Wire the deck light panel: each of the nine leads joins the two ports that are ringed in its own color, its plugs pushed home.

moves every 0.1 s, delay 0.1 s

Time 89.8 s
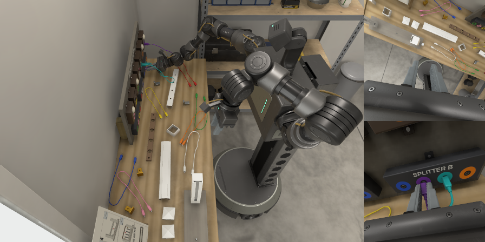C554 R442812590408539501501500600012e545740602 L528694383479598497485500599027e593636351

R481500501500500502500
R482500500500500505500
R486500500
R491500500
R494500500 L494501501
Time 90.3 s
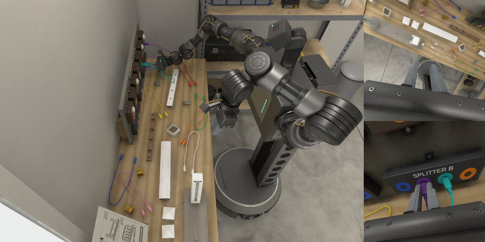C554 R442812590409541501501500600012e545738602 L528694383479598496485500599027e593636351

R496500499
R497500500
L498500501
R497500500
hold
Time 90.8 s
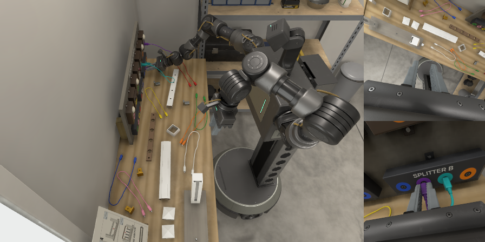C554 R442812590408540501501500600012e546738603 L527694383480598496485500599027e593636351

hold
hold
hold
R493500500
R488500500
R483501501500501504500 L499501500
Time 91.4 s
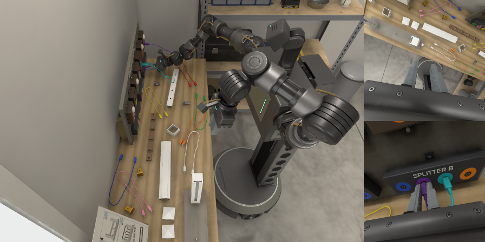C554 R442812590408540501501500600012e546738603 L526694384480598497485500599027e593636351

R478501501500501506500e486510488 L497501500
R478501501500501509500e485513487
R478502501500501509500 L493501501
R478502501500501505500 L493502502
R479501501500501499500
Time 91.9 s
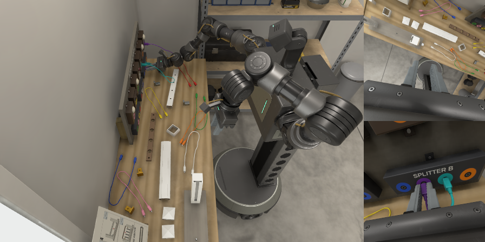C554 R441812590406534501501500600012e544741601 L528694383479598497485500599027e593637351

R478501500500501494500 L493502501
R479501500499501492500
R481500500499500494500
R481500500499500497500
R482501501500500501500 L493502502
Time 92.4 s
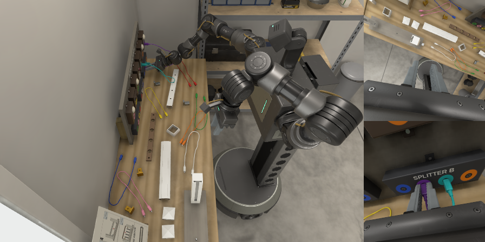C554 R441812590410543502502500600012e544737602 L528694383479598497485500599027e593637351

R481501500500500504500
R481502500500500506500
R482502500500500507500
R487502500500500506500
R493502500
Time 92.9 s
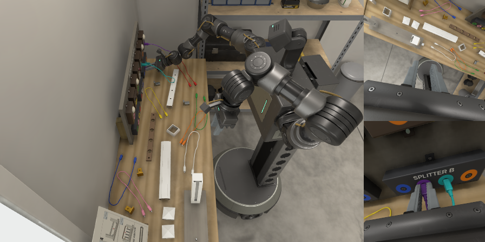C554 R441812590409541501501500600012e544738602 L528694383479598497485500599027e593637351

R497502500 L494501501
R501501500
R501501500 L498500500
L499500501
R501501500
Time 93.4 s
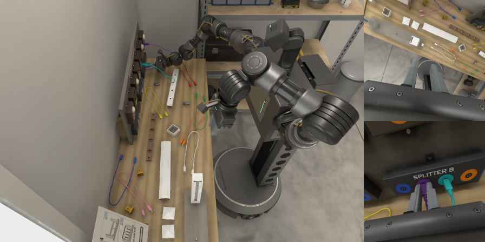C554 R441812590408538501501500600012e545738602 L526694383480598496485500599027e593637351

hold
hold
R502501500500500500514
hold
R502501501
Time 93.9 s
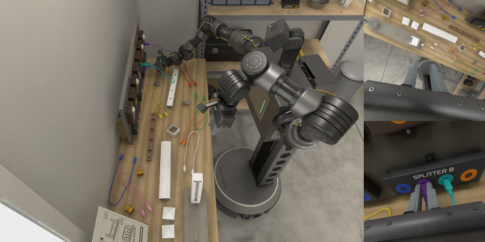C554 R441812590408538501501500600012e545738602 L526694384480598496485500599027e593637351

R501500501
L501500499
R499500498
hold
L500500499
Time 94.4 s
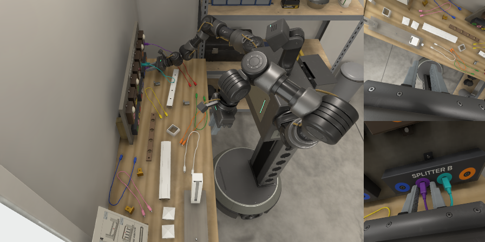C554 R441813590408538501502500600026e545739602 L526694384480598496485500599027e593637351

hold
hold
hold
R510494499
R520486498500498500500
R522471494500492498500
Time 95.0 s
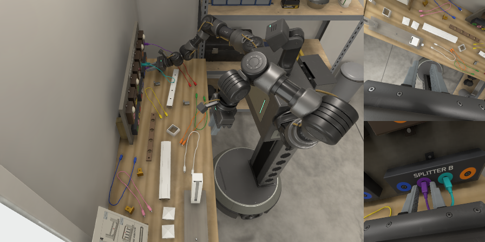C554 R443811589408538502502500600026e546738603 L526694383480598496485500599027e593637351

R517457489500485496500
R511446484500480495500
R509444482501478494500
R509444478502476494500
R511448473502475493500
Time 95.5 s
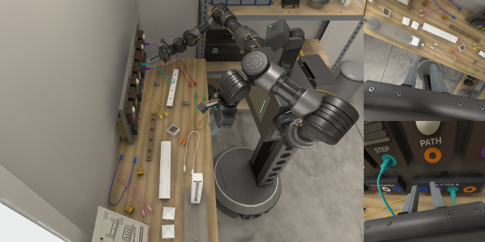C554 R450789583413544478475500597026e561726612 L526694384480598496485500599027e593637351

R514457461502473493500
R515469451503473493500
R516483442504474494500
R516493439504475495500e479492493
R516499438504476495500e474492490
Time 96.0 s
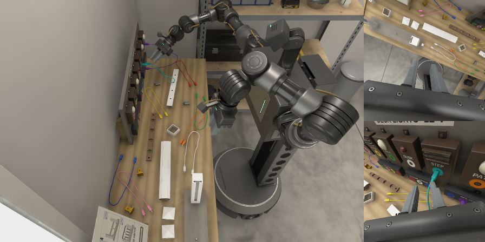C554 R457774562435554447437499578026e564721613 L526694384480598496485500599027e593637351

R516501438504477496500e470491488
R516502439505478496500
R517501439505477496500
R517502440505477497500
R517504441505477497500
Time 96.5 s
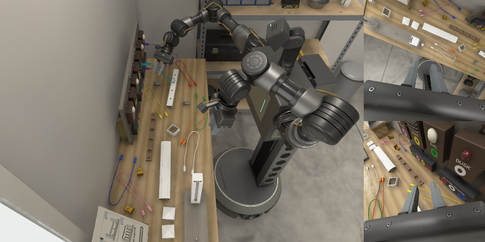C554 R465774532462563432412500548026e549717607 L526694384480598496485500599027e593636351

R516513445506475498500
R514524452507474498500e456495467
R511539465507474498500e457500463
R507548477506476499500e461505464
R505553488506478500500
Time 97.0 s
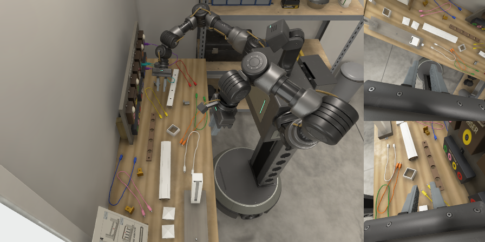C554 R471785509494571430400500508026e529715593 L526694383480598496485500599027e593637351

R505554492505480501500
R504548495505482501500
R503539496504486501500
R501523498503491501500
hold
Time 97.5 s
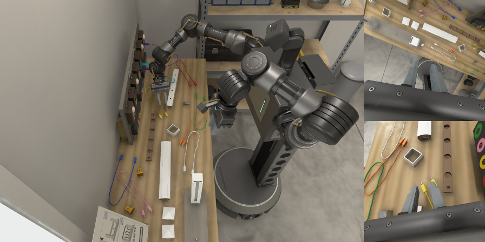C554 R473808506514576437402500478026e515721577 L526694383480598496485500599027e593637351

R500501500
hold
hold
R503513497500501499507
R507527495500502499500
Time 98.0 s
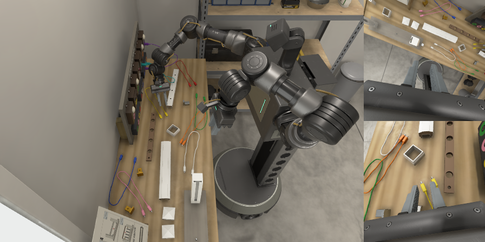C554 R473809506515577438403500476026e514722575 L526694384480598496485500599027e593637351

R509537494
R507536494
R505532494500501501500
R504525495
R501514498
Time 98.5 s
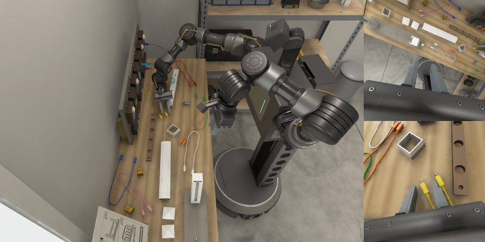C554 R476825503514577437402500478033e513732572 L526694384480598496485500599027e593637351

R500505499500500500500
hold
hold
R500499500500500500467
hold
hold
